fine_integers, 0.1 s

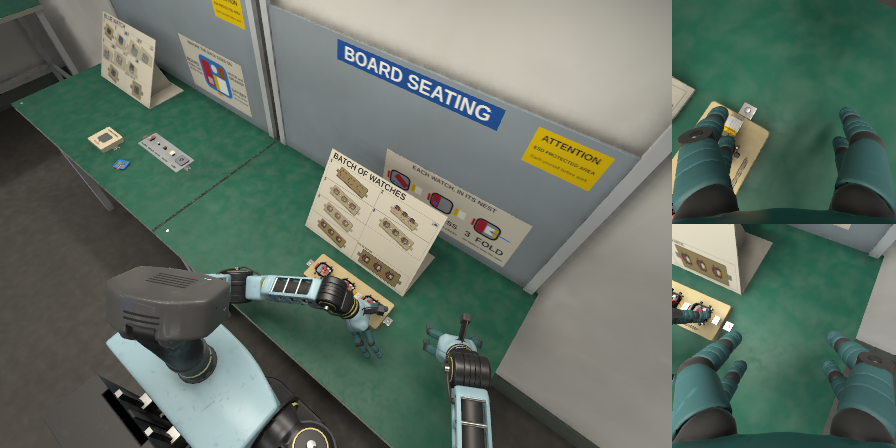R 483 -327 985, 52 25 -82, 43 -90 -1, 87, tips 19 -52 131, 19 52 131, -19 52 131, -19 -52 131. L 424 -157 878, 27 -51 -82, -88 -47 0, 112, tips 19 66 131, 19 -66 131, -19 -66 131, -19 66 131. Base. Camera 63 -309 1891, 46 38 -81, 64 -77 0
48259,-32651,98477,-28052,-6240,-8786,8740,1858,-5187,13129,1857,5173,13118,-1857,5205,13096,-1857,-5173,13090,42423,-15698,87767,23441,-14042,7351,11170,1857,6606,13124,1857,-6616,13079,-1857,-6611,13103,-1857,6573,13104,0,0,0

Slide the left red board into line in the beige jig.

48269,-32636,98473,-28058,-6244,-8784,8733,1858,-5161,13121,1857,5204,13113,-1857,5171,13101,-1857,-5105,13113,42543,-15510,86999,23441,-14045,7351,11170,1857,6547,13130,1857,-6641,13070,-1857,-6640,13092,-1857,6594,13096,-3,-16,-1
